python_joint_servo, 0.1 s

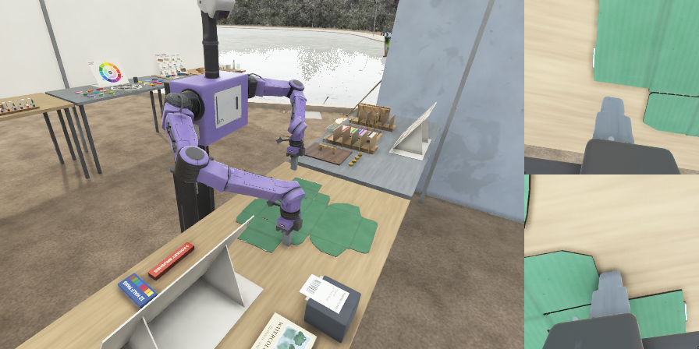R joints 67 43 90 79 -80 -85 68, 545 -252 792, 0 0 -100, -8 -100 0, 0. L joints 79 61 74 126 -85 -87 88, 373 204 852, 0 0 -100, -9 -100 0, 0. Torso joints 792. Base. Camera 833 -1007 1514, -41 77 -48, 88 48 3
right.servo_j([1.161, 0.754, 1.569, 1.382, -1.398, -1.476, 1.180])
right.gripper.move(0.000)
left.servo_j([1.375, 1.073, 1.298, 2.192, -1.476, -1.513, 1.538])
left.gripper.move(0.000)
torso.move(0.792)
base.move(0.000, 0.000, 0.000)

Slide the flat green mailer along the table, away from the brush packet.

right.servo_j([1.170, 0.702, 1.555, 1.361, -1.401, -1.469, 1.213])
left.servo_j([1.375, 1.073, 1.299, 2.189, -1.474, -1.512, 1.535])
